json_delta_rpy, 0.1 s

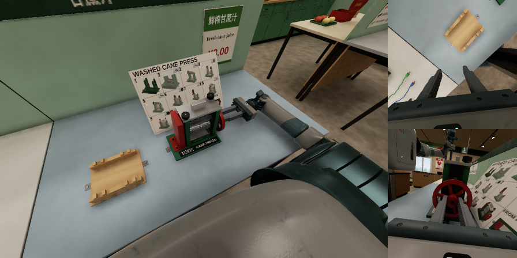R 441 -324 925, 0 100 0, 100 0 0, 31. L 362 327 1128, 0 0 -100, -63 -78 0, 63. Base. Head -26 52. Camera 120 -35 1378, 55 -26 -79, -43 -90 0

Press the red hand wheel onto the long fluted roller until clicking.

{"right": {"position": {"x": 0.0, "y": -2.7, "z": 0.1}, "grip": 0.00}}
